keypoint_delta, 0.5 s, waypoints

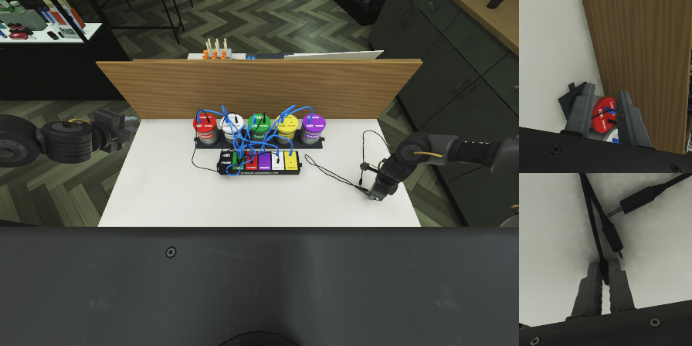R 471 690 246, 14 98 -11, 60 0 80, 9. L -420 435 403, 1 59 81, 41 -74 54, 25. Base. Head 0 63. Camera 704, 0 89 46, 100 0 0

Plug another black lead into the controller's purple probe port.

R466443497481503522469504507 L500500499 B500500500
